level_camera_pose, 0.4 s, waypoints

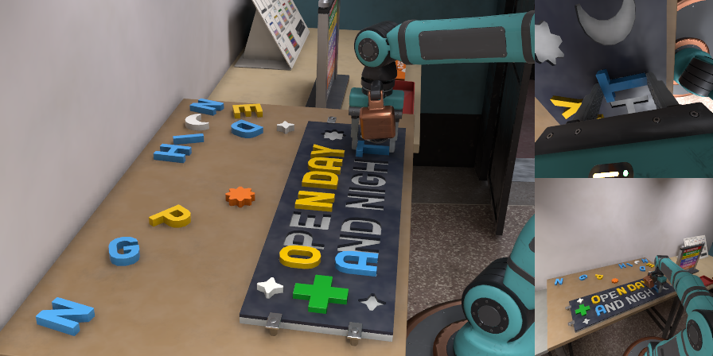R 227 680 1431, 0 100 0, 98 0 -19, 69. Base. Camera 718, 0 47 88, 100 0 0
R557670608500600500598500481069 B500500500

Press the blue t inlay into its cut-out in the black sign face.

R557671608500600500598500482059
